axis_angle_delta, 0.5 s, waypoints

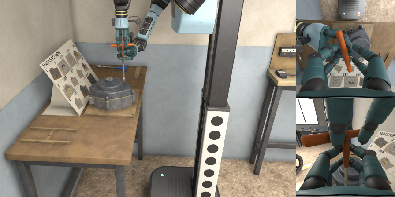R 366 -82 1091, 32 95 1, 95 -32 1, 0, tips 19 -2 130, 19 8 130, -19 6 130, -19 -4 129. L 361 -96 1146, -1 0 -100, -2 100 0, 31, tips 19 23 131, 19 -24 131, -19 -24 131, -19 24 131. Base. Camera 157 1165 1520, 5 -88 -47, -100 -6 0

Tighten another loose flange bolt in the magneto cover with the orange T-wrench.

right position: 0.0 0.0 0.0; gripper: 0.0; thumb: 0.0 1.3 -0.8; index: 0.0 -2.2 -1.3; middle: 0.0 -2.0 -1.2; ring: 0.0 1.9 -1.1
left rotation: -0.04 -0.34 -0.94 0.1; gripper: 1.4; thumb: 0.0 -1.0 0.0; index: 0.0 0.9 0.0; middle: 0.0 0.9 0.0; ring: 0.0 -0.9 0.0
base: 0.0 0.0 0.0
